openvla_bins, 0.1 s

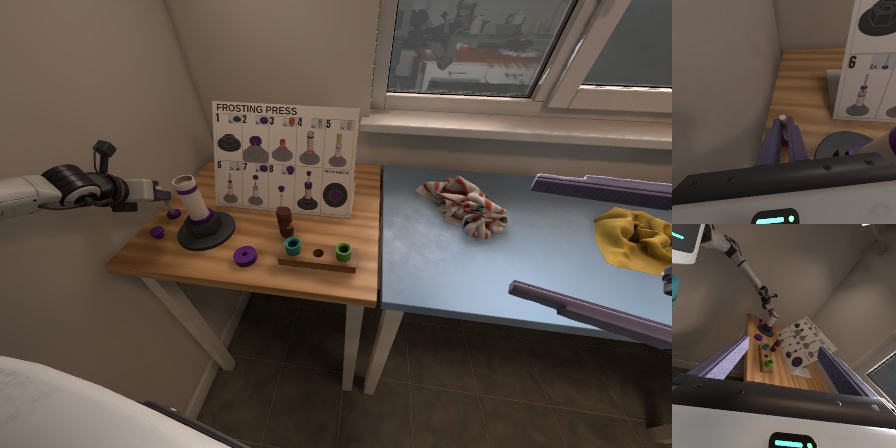R 229 11 289, -85 -24 48, 41 -86 29, 128. L -484 -79 703, -6 -5 100, 100 -6 6, 11. Base. Camera 498, 0 -73 -68

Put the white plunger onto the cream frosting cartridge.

128 128 128 128 128 128 255 129 123 120 128 127 127 15 128 128 128
